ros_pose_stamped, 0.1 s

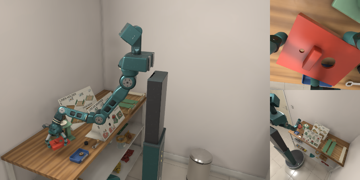R 554 180 953, 1 1 -100, -42 -91 -1, 104, tips 0 -59 153, 52 30 153, -54 31 153. Base. Camera -343 1187 1861, 28 -89 -37, -95 -31 2
pose: {position: {x: 0.5540, y: 0.1804, z: 0.9529}, orientation: {x: -0.976, y: 0.217, z: -0.004, w: 0.004}}
gripper: {position: 0.1039}
thumb: {thumb_x: 0.0000, thumb_y: -0.0586, thumb_z: 0.1527}
index: {index_x: 0.0523, index_y: 0.0302, index_z: 0.1525}
middle: {middle_x: -0.0536, middle_y: 0.0309, middle_z: 0.1525}
base: {forward: 0.0000, left: 0.0000, turn_left: 0.000}

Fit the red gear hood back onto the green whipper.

pose: {position: {x: 0.5566, y: 0.1545, z: 1.0005}, orientation: {x: -0.973, y: 0.232, z: -0.001, w: 0.001}}
gripper: {position: 0.0890}
thumb: {thumb_x: 0.0000, thumb_y: -0.0564, thumb_z: 0.1527}
index: {index_x: 0.0410, index_y: 0.0236, index_z: 0.1525}
middle: {middle_x: -0.0428, middle_y: 0.0241, middle_z: 0.1527}
